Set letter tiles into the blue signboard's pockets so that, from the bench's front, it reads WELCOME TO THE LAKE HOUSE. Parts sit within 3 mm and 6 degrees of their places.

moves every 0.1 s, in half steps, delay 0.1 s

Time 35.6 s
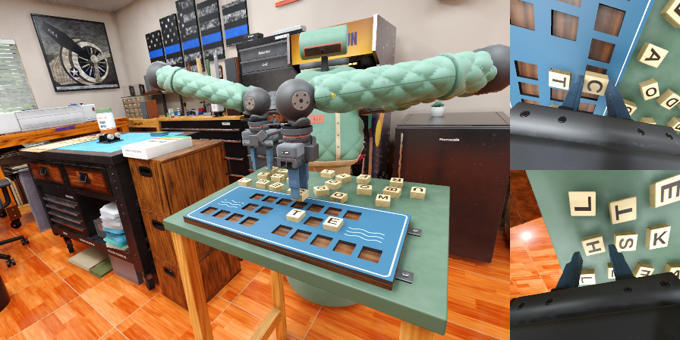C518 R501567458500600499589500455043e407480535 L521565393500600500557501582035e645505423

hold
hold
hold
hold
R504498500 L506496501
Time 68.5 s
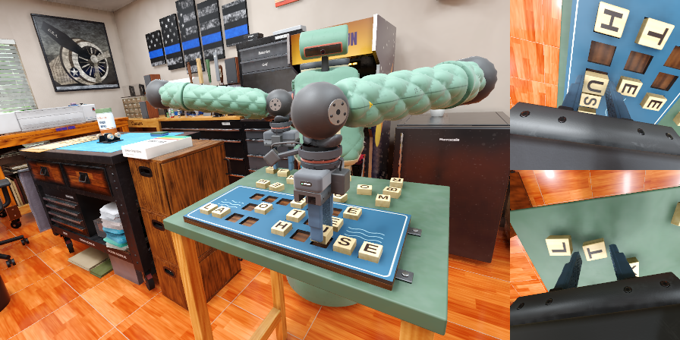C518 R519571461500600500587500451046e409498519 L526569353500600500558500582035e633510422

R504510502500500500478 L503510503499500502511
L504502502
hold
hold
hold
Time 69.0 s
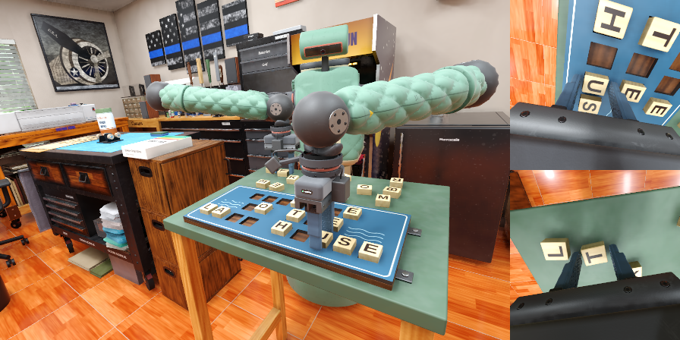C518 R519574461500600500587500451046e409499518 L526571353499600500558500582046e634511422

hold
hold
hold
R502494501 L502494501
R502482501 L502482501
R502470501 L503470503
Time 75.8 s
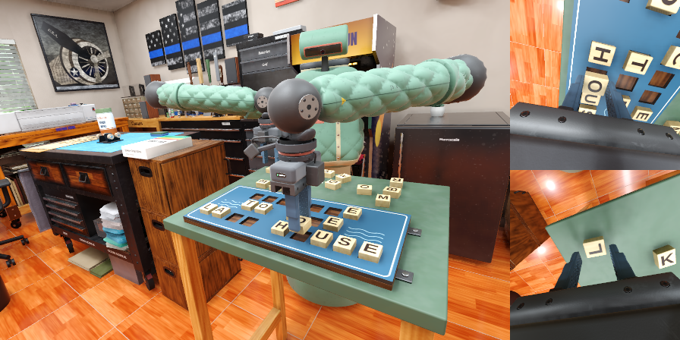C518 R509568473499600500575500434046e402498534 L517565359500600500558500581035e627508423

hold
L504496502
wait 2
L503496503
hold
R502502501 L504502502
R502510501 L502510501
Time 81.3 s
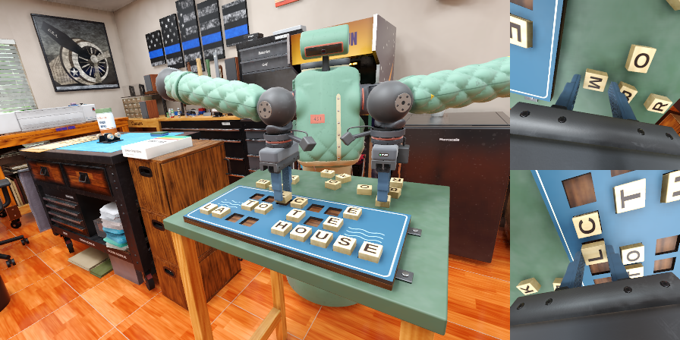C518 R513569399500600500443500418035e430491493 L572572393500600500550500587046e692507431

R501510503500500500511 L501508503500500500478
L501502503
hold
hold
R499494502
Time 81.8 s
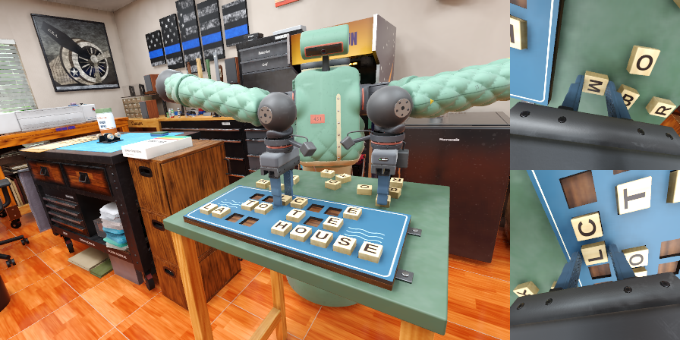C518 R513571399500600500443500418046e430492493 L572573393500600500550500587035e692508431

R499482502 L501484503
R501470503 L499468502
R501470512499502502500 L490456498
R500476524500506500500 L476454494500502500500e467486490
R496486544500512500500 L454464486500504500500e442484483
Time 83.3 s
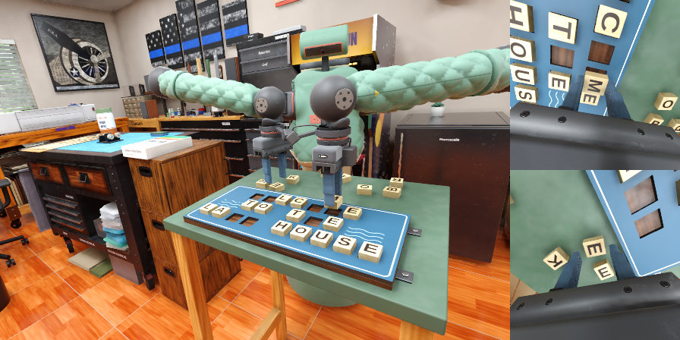C518 R510568429500600500421501439046e417487511 L539566381500600500557500582035e658504423

hold
L501496503
hold
R504496500 L504496502
hold
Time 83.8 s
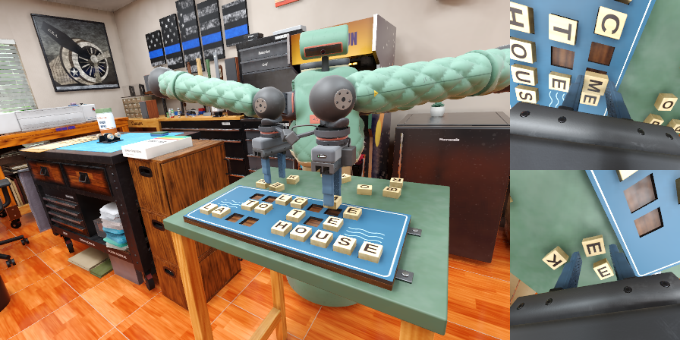C518 R510568429500600500421500438046e417487511 L538565381500600500557500582035e658504423

R504498500
hold
hold
hold
R504504502 L504506502
R504514502 L504514502500502500500
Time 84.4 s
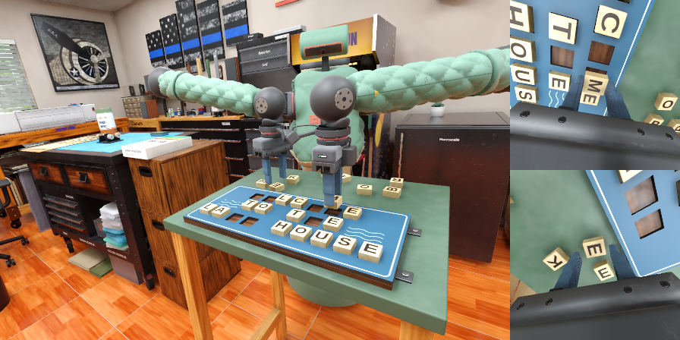C518 R510568429500600500421500438046e417487510 L539566381500600500557500582035e658504423

R503520503 L502518501
R501518503 L501516503
R501514503 L501514503
R502510501500500500478 L501510503499500502511
L502504501
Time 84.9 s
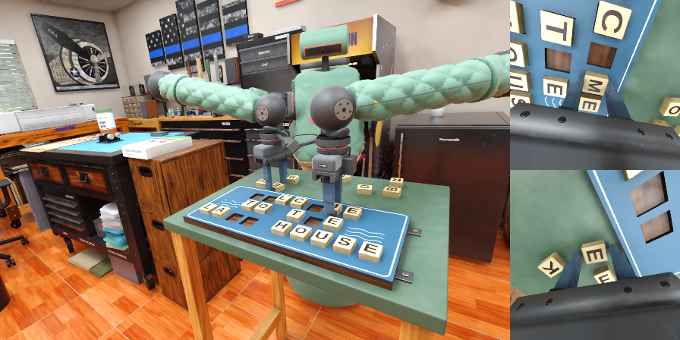C518 R510573429500600500421500438046e417490510 L538571381500600500558500581035e658507423

hold
L504498502
hold
hold
L502494501
R503482503 L502482501
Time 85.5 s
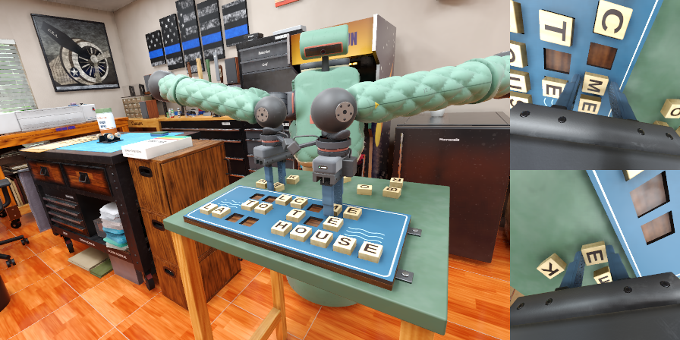C518 R510573429500600500421500438035e417490509 L539571381499600500558500581046e659507423

R502468501499502502500 L503470503
R500458496499510502500e509484495 L504468511500496500500
R498456490500520500500e509484495 L506476520500488500500
R493462477500540500500e511488490 L511486533500478500500
R485476465500560500500e513490486 L518494549500468500500
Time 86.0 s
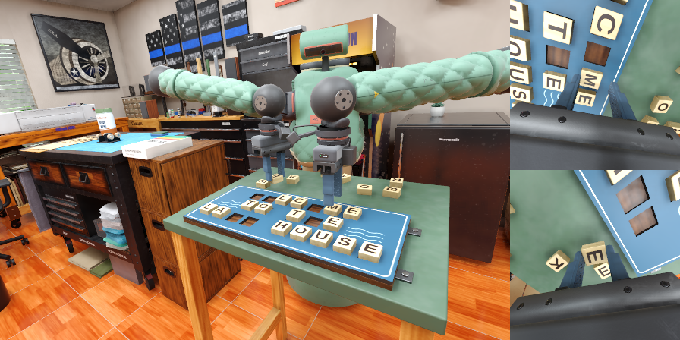C518 R509564426500600500412500452035e418485511 L540565385500600500551500586046e661504424

R480486452500578500500e519492478 L521498566500460500500e522494505
R477492444500590500500e521492472 L522498578500454500500e523488508
R476496441499596502500e525494469 L523496582500450500500
R478498442499598502500e525494467 L521496581502448501500
R478498442499598502500e528494466 L522496580502448501500
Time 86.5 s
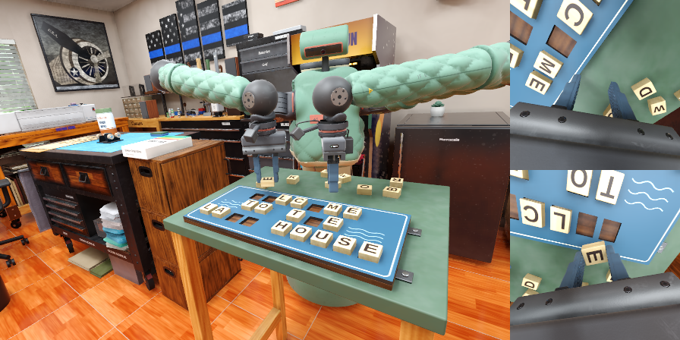C518 R503563412500600500405500532035e422481506 L545565404500600499510501599046e670500426

R478496440497596501500e531492465 L521498581500450500500
R480498441498598499500e532496462 L520498583500450500500
R480496441500596500500e535494461 L519496581502450501500
R480496441500596500500e538494458 L518496582502450501500
R482496442499596502500 L518498582502450501500
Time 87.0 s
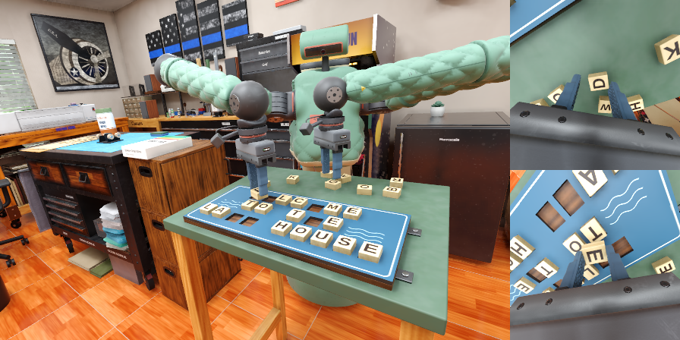C518 R497563395501600500467500594035e430477499 L550565426499600499464501593046e675495428

R481498439499598502500 L517498584502448501500
R483500440499596502500 L516500582502450501500
R485502445497588501500 L513504574501454498500
R491504457498570499500e539504461 L511506559501462498500e494494499
R491506470500550500500e532506466 L507506543502474501500e496498500
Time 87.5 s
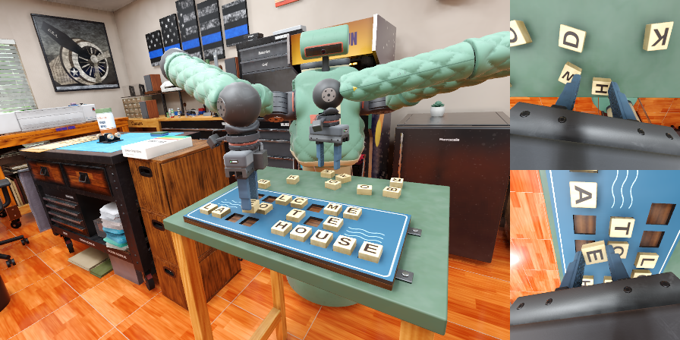C518 R492565380500600500546500589035e439475491 L553567446500600499428501570046e676491430

R498502486500530500500 L506504527502486501500
R501500494 L504502515500492500500
R501498498499504502500
hold
R501496503500500500500
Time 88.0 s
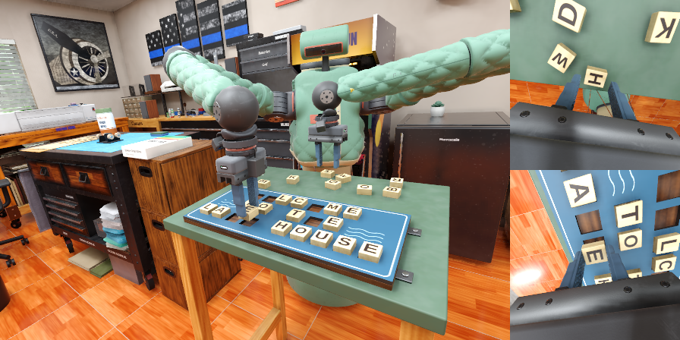C518 R491565377499600500558501581035e441475490 L554568449500600499423500564046e676490430

R503498503 L502498501
R503504503 L502506501
R501510503 L502516501
R502514501 L501520503
R502516501 L499518502
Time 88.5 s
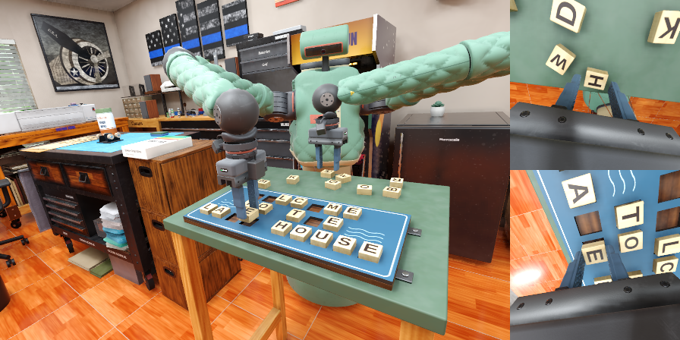C518 R491568378500600500558500582035e441476489 L554571449500600500423500564046e676492429

R503514503 L500514500
R501510503500500500511 L502510501500502500478
hold
hold
hold
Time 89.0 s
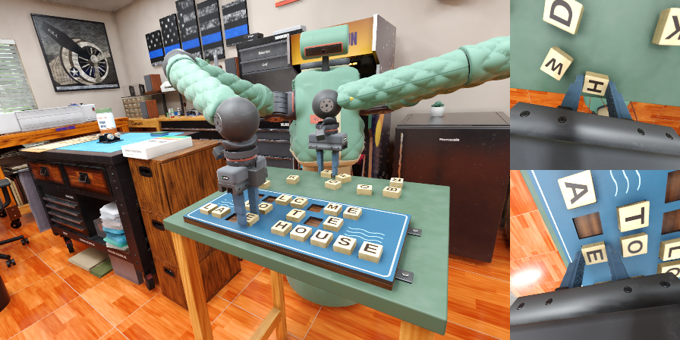C518 R491571378500600500558500582046e440477489 L554574449500600500424500565035e675494429

R503494503 L501494503
R503480503 L501482503
R503468503 L502470501
R504470511500492500500 L498458490500506500500
R505480524500484500500 L493456477500514500500
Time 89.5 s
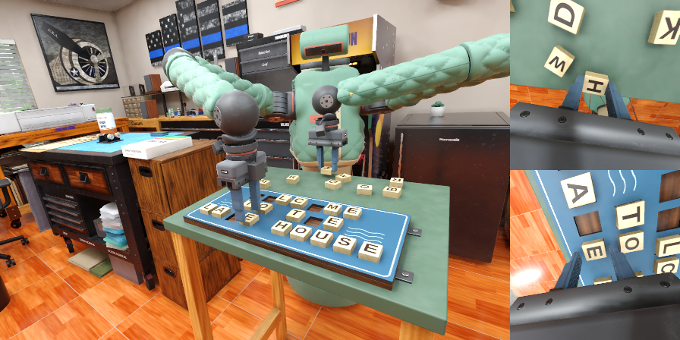C518 R492566378500600500556500583046e440476490 L553568448500600500425500566035e676492429

R506490542500472500500 L482464451500528500500e490500498
R508494561500458500500 L474476425500542500500e484512493
R513496580500444500500 L465486401500554500500e473528486
R516496592500434500500 L460494388499562502500e462536483
R517496599500430500500 L458498378499568502500e453538482
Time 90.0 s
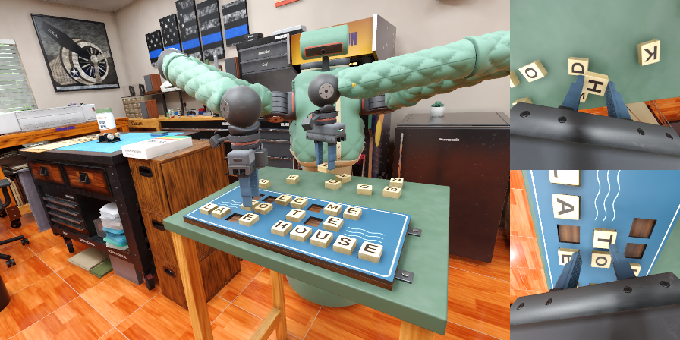C518 R494565396500600500517500599046e430475500 L545563426500600501458499591035e671494428

R518496602500428500500 L457500376497570501500e447538481
R518496602500430500500 L457498376497568501500e438536481
R517498599502430501500 L458498378497568501500e433534483
R516498601502428501500 L457500376497570501500e426536485
R517500599502430501500 L458502378497568501500e419538486
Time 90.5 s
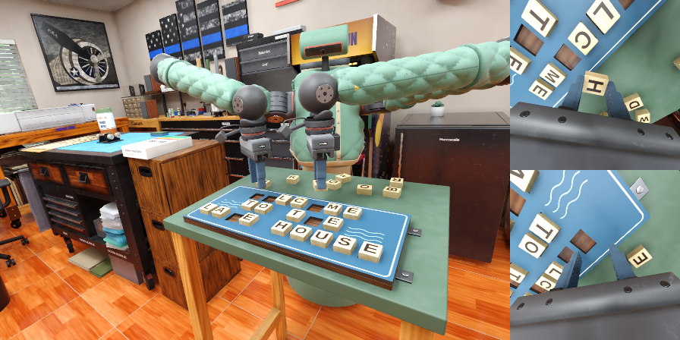C518 R498565422500600499453501588046e418477515 L533563393500600501520499598035e656501424

R516504588500440500500 L463504392497560501500e422534489
R514506572501450498500 L471508413497550501500e429530493
R510506551503464499500 L481506439497534501500
R508504532502480501500 L489504465497520501500
R506500516500490500500 L497502483497510501500
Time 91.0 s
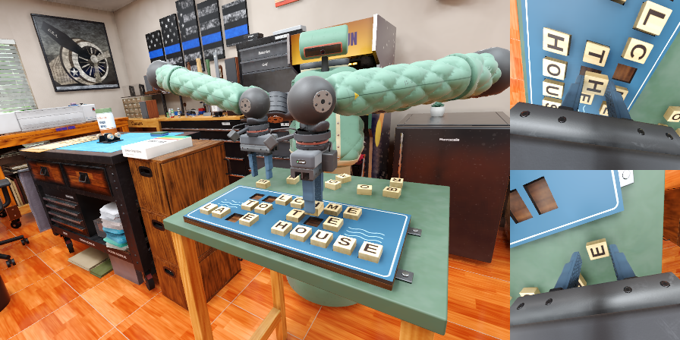C518 R501568439500600500421500562046e412480523 L526565372500600501557500582035e643506422

hold
hold
hold
R502506501 L501504503
R502516501502502501500 L501514503500502500500
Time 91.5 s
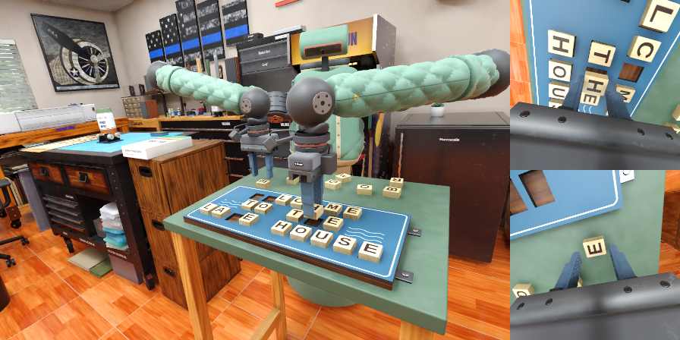C518 R501568439501600499420501561046e412481524 L526566372499600500558500582035e643507422

R502520501 L501518503
R502518501 L502516501
R501514503e504506486 L504512502
R501508503499500502478 L503510503500500500511
R504502502
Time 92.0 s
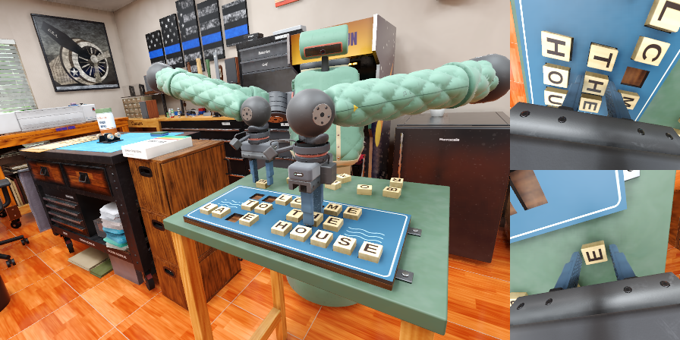C518 R500573439500600500421500561046e412481522 L526571372500600500559500581036e643509422

R504500502
hold
R502496501 L502494501
R502484501 L502482501
R502468501498498499500 L503470503
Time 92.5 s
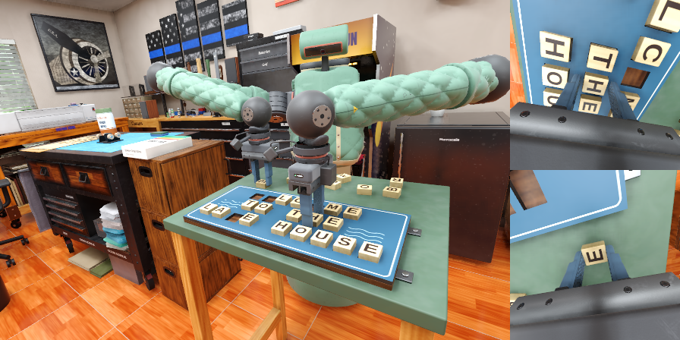C518 R501573439500600500421500561035e412481522 L526570372500600500559500581046e643509422

R503456497498492499500 L511468509500506500500
R505454489500482500500 L521476518500516500500e508494501
R507464475502464501500 L536486531500532500500
R506476461502444501500e518504464 L553494548500546500500
R508488447500428500500e519510456 L569498561500562500500
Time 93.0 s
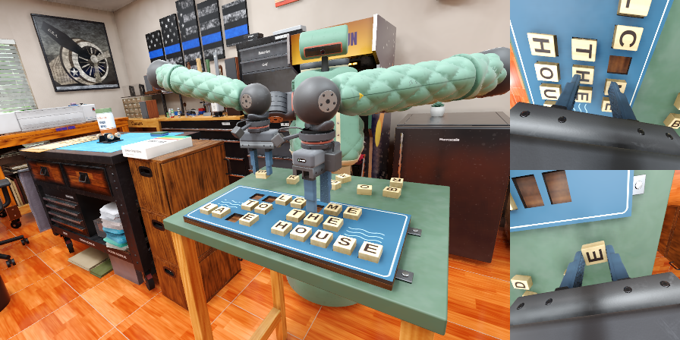C518 R501564434500600501408500538035e414480520 L533565378500600500575500566046e652506423

R510492439498418499500e523518449 L579498572500572500500
R509496436500410500500e525524443 L586496578500576500500
R509498436500408500500e528524442 L585498579502576501500
R508500438498410499500 L583500579503578499500
R510500439498412499500 L582502576501576498500e581518519
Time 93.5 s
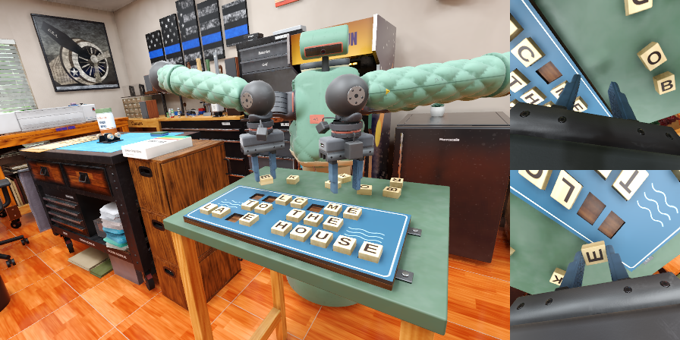C518 R503563416500600501408501460035e420484509 L554566398500600500600500503046e677508426

R508504447497422501500 L573502567501566498500e571516518
R508506453499434502500 L562504558503556499500e558512517
R505506469500456500500 L543508541503538499500e535512511
R504504482500474500500 L526506525500522500500e522518505
R499500493498488499500 L511502514500512500500e504514500
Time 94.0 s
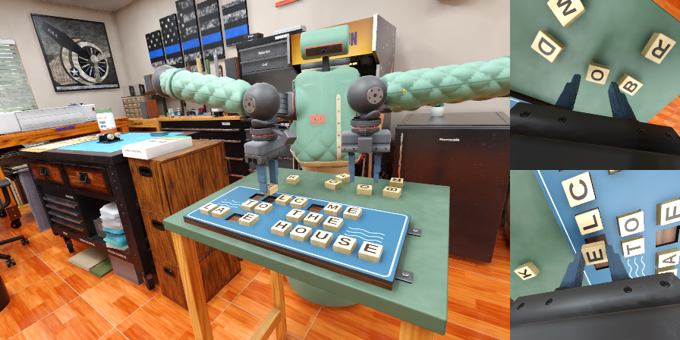C518 R504565406500600501440501420035e424488501 L568567411500600500592500460046e692509431

R500498500
R501498503
hold
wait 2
L500498500
R498496504
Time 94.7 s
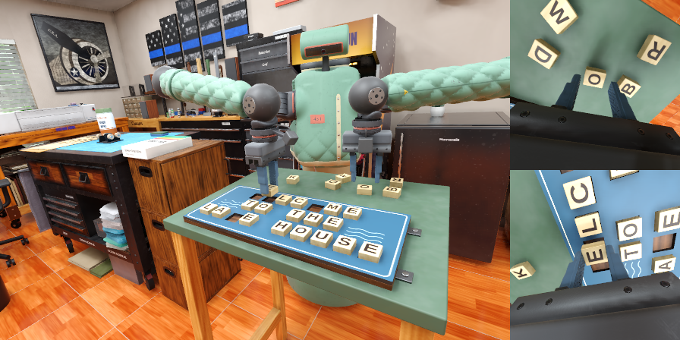C518 R505565405500600500442500419035e424488501 L568568411500600500591500458046e693510431

hold
hold
hold
R504506502 L501506503
R504514502499498502500 L501516503500498500500
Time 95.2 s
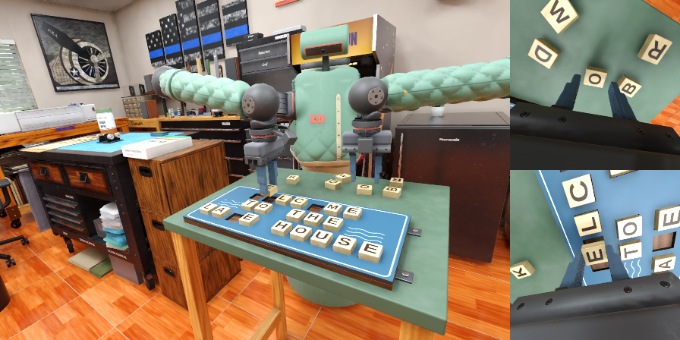C518 R504566405500600500442500419035e424488501 L568568411500600500591500458046e693510431

R501518503 L502520501
R501518503500500500500 L502518501
R501514503 L501514503
R502510501500500500511 L501510503500500500478
L501504503
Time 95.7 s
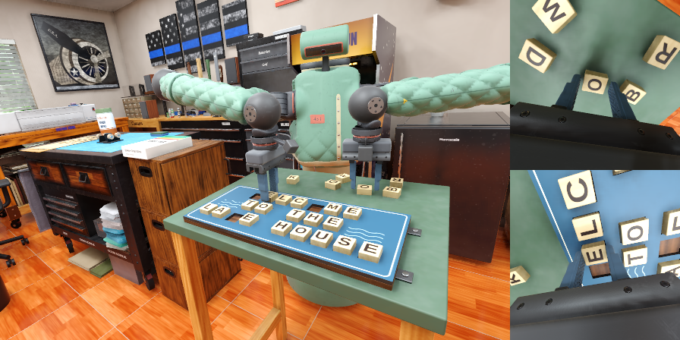C518 R504571405500600500442500418035e424490500 L568573411500600500591500459039e693513431

hold
hold
R501494503 L501496503
R501482503 L501484503
R501470503 L500468500
R501468513 L495456491500492500500
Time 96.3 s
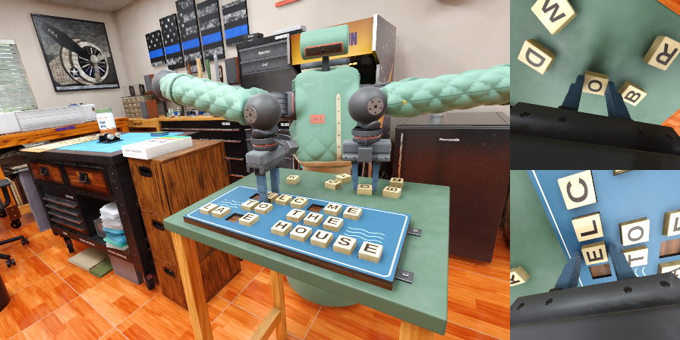C518 R504569405500600500442500418046e424489500 L568572411500600500591500459035e693511431

R501478527500498500500 L487456481500480500500e475480493
R505488548e489496515 L471464461500460500500e459482488
R511494568500496500500e483496523 L457474444500440500500e443490481
R521496586500494500500e482500527 L437488435500422500500e422498474
R532498595500492500500e483502523 L423496433497410501500e404496475
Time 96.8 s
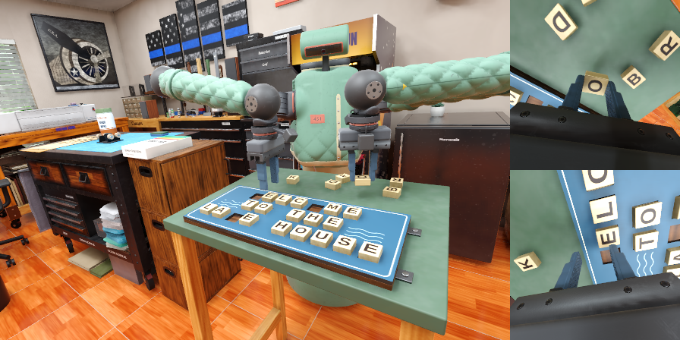C518 R506565417500600500444500417046e419487508 L561563401500600501600500493035e681506428

R546498593500492500500e492500512 L410500441498404499500e393498475
R558500587500492500500e503496499 L405498453498404499500e389498479
R562504573502494501500 L409502468497416501500e398504483
R562506558503496499500 L421506480497428501500e409506488
R547504536501496498500 L445506491499450502500e432510492
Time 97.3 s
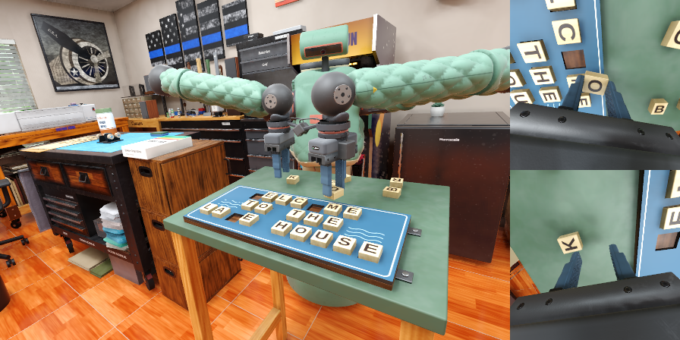C518 R519567439499600500450499414046e419484509 L537564388500600500573499569035e657504423

R531504523 L464504497499470502500e454512495
R515500511 L485500500499486502500e471510496
R507498505
hold
hold
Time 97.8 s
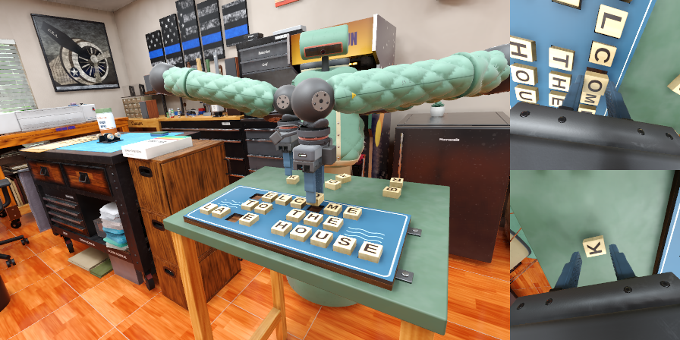C518 R524568443500600500451500413046e420484508 L530565387500600500558500582035e652504423

hold
hold
R504498502
R504498500
hold
L504496502
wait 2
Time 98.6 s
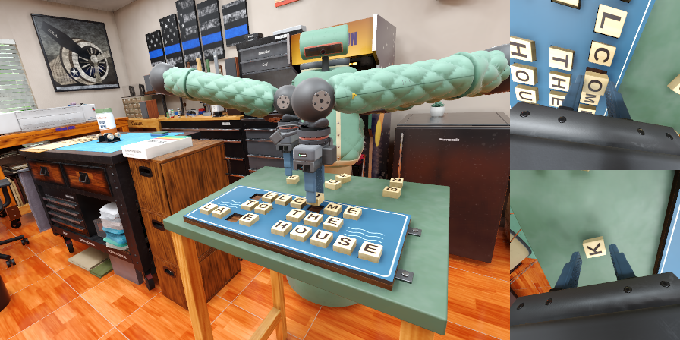C518 R524568443500600500451500413046e420484508 L530565387500600500558500582035e652504423

R503506503 L501504503
R503516503 L501514503
R502520501 L502520501
R502518501 L502518501
R502512501 L504514502
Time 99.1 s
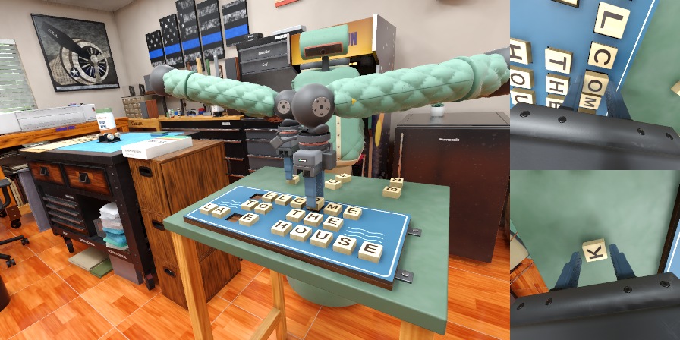C518 R524572443500600500451500413046e420487507 L530569387500600500558500582035e652507422

R504508502499500502478 L503510503500500500511
R504504502
hold
hold
hold
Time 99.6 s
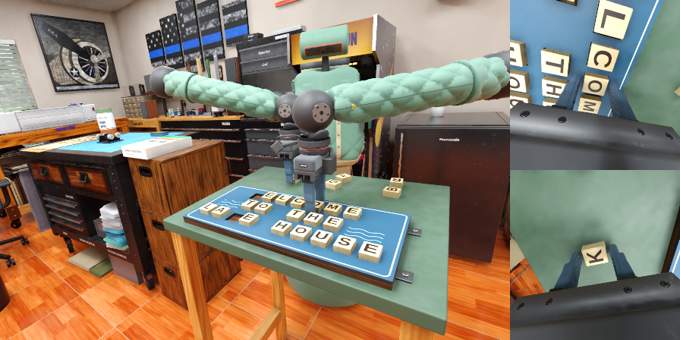C518 R524574443500600500451500413046e420487506 L530571387500600500558500582046e652508422

hold
hold
hold
R501494503 L502496501
R501482503 L502482501
R500468500 L504470502
